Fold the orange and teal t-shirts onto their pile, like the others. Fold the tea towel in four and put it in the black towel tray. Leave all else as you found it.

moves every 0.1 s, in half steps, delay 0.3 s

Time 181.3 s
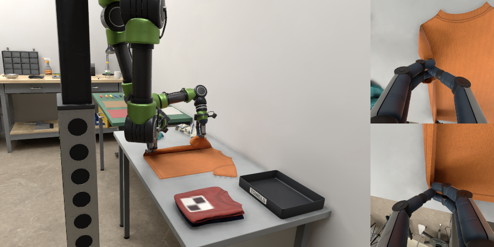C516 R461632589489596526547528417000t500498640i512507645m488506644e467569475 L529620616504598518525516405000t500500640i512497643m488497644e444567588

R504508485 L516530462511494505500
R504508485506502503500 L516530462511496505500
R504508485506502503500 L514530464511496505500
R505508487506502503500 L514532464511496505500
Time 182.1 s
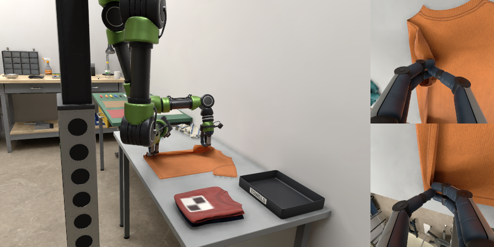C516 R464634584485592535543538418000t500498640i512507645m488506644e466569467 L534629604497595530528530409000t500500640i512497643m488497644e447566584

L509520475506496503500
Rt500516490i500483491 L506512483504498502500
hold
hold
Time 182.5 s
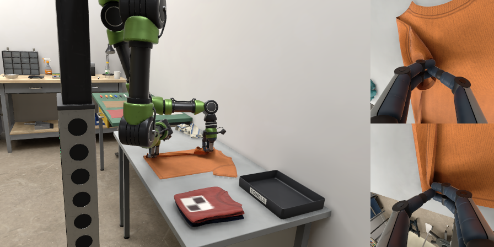C516 R464636582484591537541541418000t500498641i512507645m488506644e465569465 L537634599492593535529536411000t500500640i512497643m488497644e451565583

hold
hold
hold
L498498500
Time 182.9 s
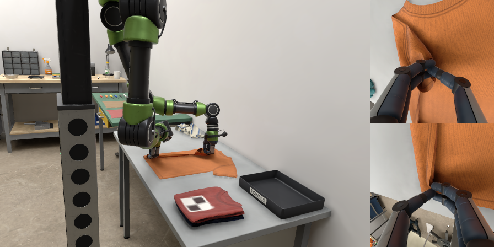C516 R464636582483591538540542418000t500498640i512507645m488506644e465568465 L538636597491592537530538412000t500500640i512497643m488497644e452565582

R498500500
L498500502
L498500500
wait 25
R498498498498500498500 L500498498496500498500
R498498496494500497500t500510494i500489494m500489495 L501498494494500497500t500492495i500508496m500509495
R500500496489498495500t500495501i500502499m500503500 L501498492490500497500t500508502i500494501m500495500
R499500494487500495500t500481505i500514502m500514502 L501498492489500495500t500522505i500481503m500482503
R501500494487500493500t500478505i500516502m500517502 L501498492487498495500t500524506i500481503m500481503
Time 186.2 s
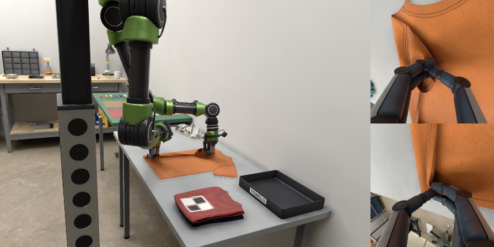C516 R464636582483591538540541418000t500498640i512507645m488506644e465568465 L538636597491593536530537412000t500500640i512497643m488497644e452565582

R501500494487500493500i500514502m500514502 L503498492487498495500t500518504i500485502m500485502
R501500494487500493500t500493501i500507500m500506500 L503498492487500495500t500508501
R501500494487500493500i500502500m500502500 L503498490487500495500
R501498494487500493500 L503498490487500495500
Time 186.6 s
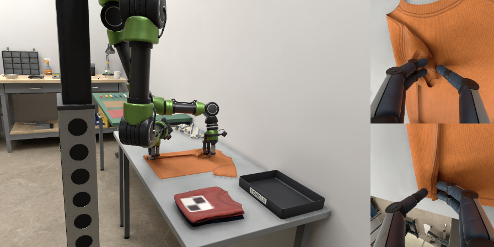C516 R465636581486594532541535416022t500480645i512519646m488519646e466569466 L538636596493595531531531410023t500520645i512481646m488481646e452565583

R501498494487500493500 L503498490487500495500
R501498494487500493500 L503498492487500495500
R501500494487500495500t500498500i500502500m500502500 L503498490487500495500t500501500i500499500m500499500
R503498490487500495500 L504498485489498495500
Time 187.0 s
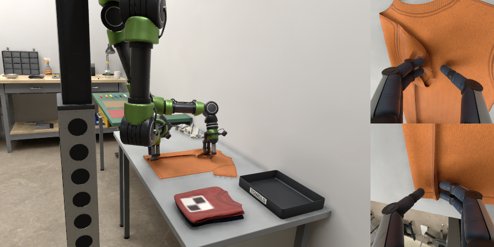C516 R465636580489596526542528414030t500476645i512523647m488523646e466569467 L539636594495597524531524408032t500525645i512476647m488476647e451565583

R504496485489500495500 L508496479492498497500i500499500m500499500
R508496481489500495500 L509494475492498497500
R508496479491500495500 L511494473492498497500
R507494477491500495500 L511494473492498497500
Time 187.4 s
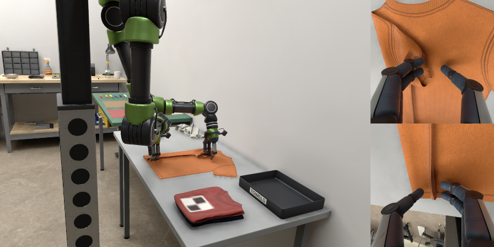C516 R466636579492598519543521412033t500474645i512525647m488524646e466569469 L540636593498598518532518407033t500526646i512476647m488476647e451565584

R507494477491500495500 L511494473492498499500
R507494477492500497500 L511494473492498499500
R508492479492500497500 L509492475492498497500
R507482487492500497500 L509480487491498495500
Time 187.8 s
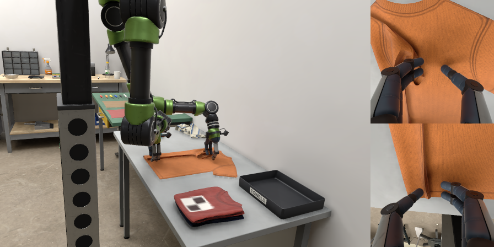C516 R467636576494599514544516411034t500474645i512525647m488525646e466569468 L541635588499599514533513407034t500526646i512475647m488475647e452565583

R505472493491500495500 L506464503491498493500
R504462500491500495500 L504454518491496493500
R502456504491500495500 L503448524491496491500
R500456504492500497500 L501448526493496491500
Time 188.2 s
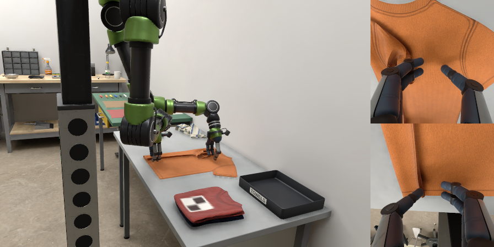C516 R469634573496599510544511411034t500474645i512525647m488525646e466569467 L543633585500600509535509407034t500526646i512475647m488475647e453564583

R503456506492500497500 L501448524493496491500
R500468504 L500462518
L501476510
hold
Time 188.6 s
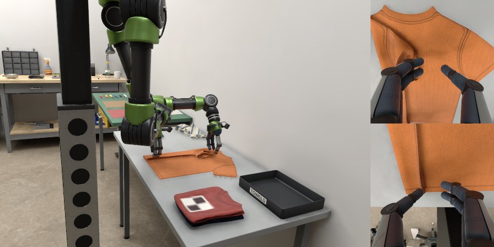C516 R469628573498600506544506410034t500474645i512525647m488525646e466569468 L544626588505600505537503407034t500526646i512475647m488475647e451565584

hold
R500498498
hold
L496500502498500500500t500504500i500496500m500496500
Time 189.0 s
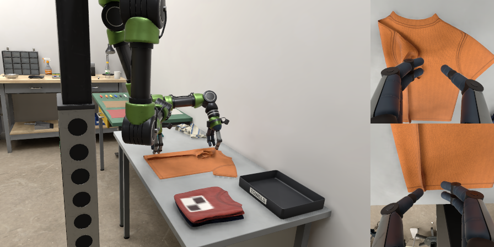C516 R469625574499600504544504410034t500474645i512525647m488525646e467569470 L544622590507600503538500407034t500526646i512475647m488475647e450565585

L490500513492500499500t500509500i500491500m500491500
L479504527486500498500
L472506540481498496500
L469506546477498495500
L467506546477498495500
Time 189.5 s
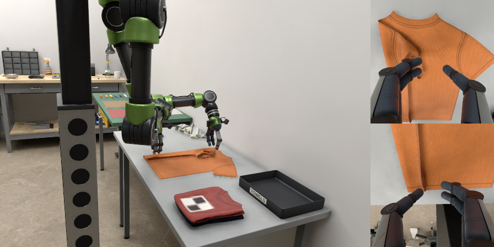C516 R470625573499600504544504410034t500474645i512525647m488525646e467569470 L544622591507600501538499407045t500532646i512470647m488470647e450565585

L467506546475498495500
L467506546477498497500
L467506548477498497500
L467506548477498497500
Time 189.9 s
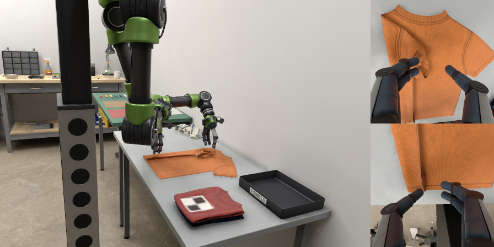C516 R470625573499600504544504410034t500474645i512525647m488525646e467569470 L539623598509599490538487409051t500535645i512467647m488466647e447566588

L469508546477498495500
L476518533
L486526518
L495534507
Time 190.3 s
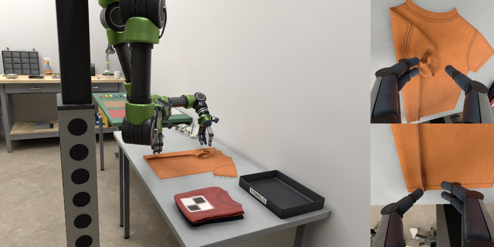C516 R470625573499600504544504410034t500474645i512525647m488525646e467569470 L535624605511597478539475411051t500535645i512466647m488466647e446565591

L498536500
L498538498
L500536496500500500500
L505526487
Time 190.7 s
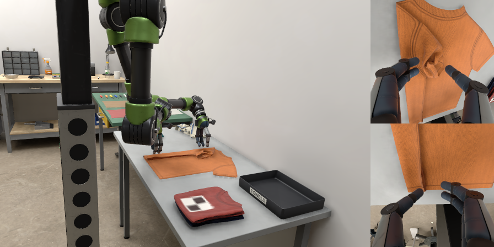C516 R470625574499600503544504410034t500474645i512525647m488525646e467569470 L533628608513595472539469413051t500535645i512466647m488466647e446565594

L509516475
L512506464
L513502460
L513500458
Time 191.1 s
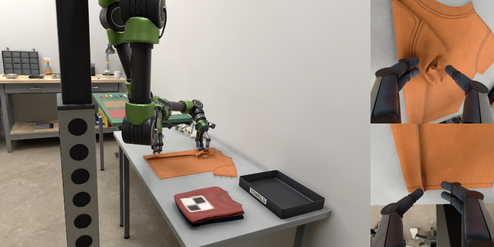C516 R470625573499600503544504410034t500474645i512525647m488525646e467569470 L533634607513595472539469413051t500535645i512466647m488466647e448565594

L513498458
L513498458
L515498458
L515500460
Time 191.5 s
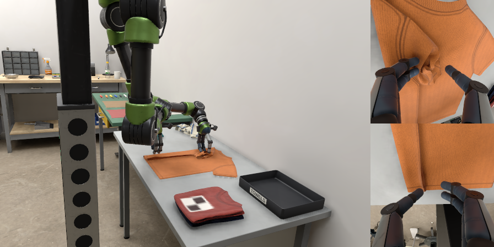C516 R470625573499600503544504410034t500474645i512525647m488525646e467569470 L535634602513595472539469413051t500535645i512466647m488466647e448565593

L515500460
L513500460
L513500460
L511498471
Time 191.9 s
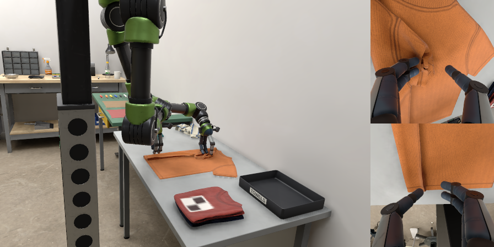C516 R470625573499600503544504410034t500474645i512525647m488525646e467569470 L538634596513595472539469413051t500535645i512466647m488466647e448565591

L506498481
hold
hold
hold
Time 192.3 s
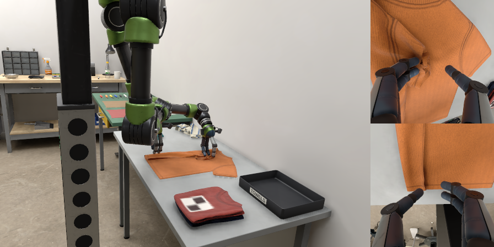C516 R470625573499600504544504410034t500474645i512525647m488525646e467569470 L540635590513595472539469413051t500535645i512466647m488466647e448565589

hold
L495500507
L492500515
L488500522
L489498524
L489498524
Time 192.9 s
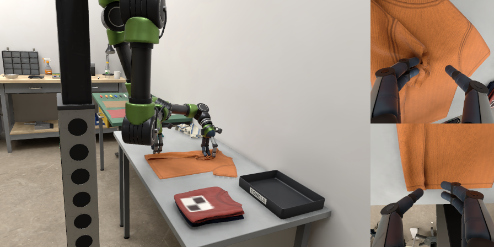C516 R470625573499600504544504410034t500474645i512525647m488525646e467569470 L540635590513595472539469413051t500535645i512466647m488466647e448565589

L489498524
L489498524
L489498524
L489498524
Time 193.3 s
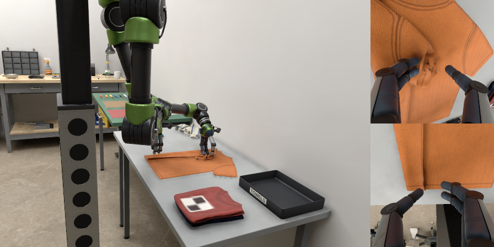C516 R470625573499600503544504410034t500474645i512525647m488525646e467569470 L538635594513595472539469413051t500535645i512466647m488466647e448565590

L489498524
L489500524
L488500522
L492500517
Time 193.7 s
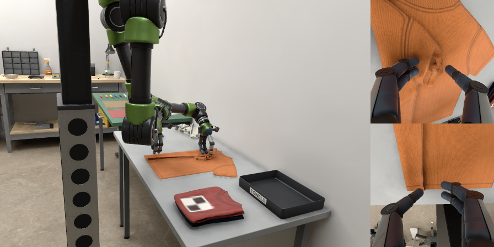C516 R470625573499600504544504410034t500474645i512525647m488525646e467569470 L537635598513595472539469413051t500535645i512466647m488466647e448565591

L493498509
L496498502
hold
hold
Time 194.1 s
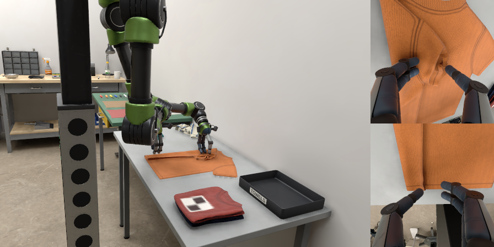C516 R470625573499600503544504410034t500474645i512525647m488525646e467569470 L535635601513595472539469413051t500535645i512466647m488466647e448565592

L498500498
L498502498
L498504500
L498506500
L498504504
L495502509
